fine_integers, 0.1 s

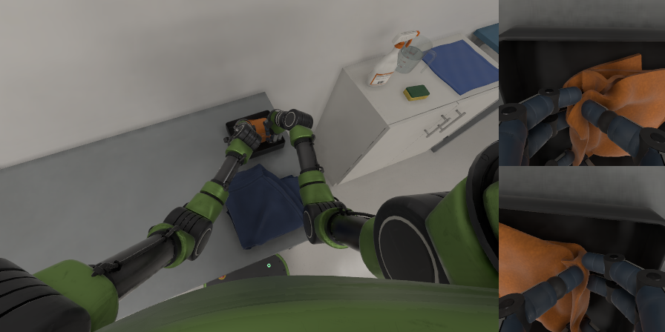R 629 -195 44, 13 18 -97, -93 -32 -18, 0, tips 0 -7 142, 12 9 145, -12 10 145. L 613 -104 44, 19 -16 -97, 98 13 17, 0, tips 0 7 142, 12 -9 144, -12 -10 145. Base. Camera 96 -13 883, 43 -8 -90, -18 -98 0
62883,-19468,4377,-23839,16755,6,0,0,-690,14153,1152,850,14454,-1151,976,14517,61318,-10435,4438,19162,21625,146,0,0,736,14152,1151,-879,14439,-1152,-1001,14520,0,0,0

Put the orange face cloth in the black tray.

63603,-19414,4312,-23232,16337,-1026,0,0,1153,13152,1151,-678,13666,-1151,-776,13666,61887,-10353,4330,18748,21120,1302,0,0,-1091,13153,1152,692,13710,-1151,756,13747,2,-7,-2
